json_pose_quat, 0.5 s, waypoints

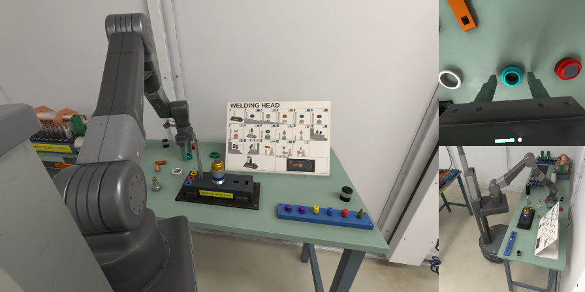R 621 -156 27, 0 0 -100, 91 -42 0, 58. Base. Camera -247 -154 504, 87 -16 -46, -22 -97 -6
{"arm": {"position": [0.621, -0.156, 0.027], "rotation": [0.001, -0.843, -0.539, 0.002], "gripper": 0.058}, "base": [0.000, 0.000, 0.000]}

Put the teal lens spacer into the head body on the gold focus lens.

{"arm": {"position": [0.622, -0.156, 0.014], "rotation": [0.001, -0.843, -0.539, 0.001]}}
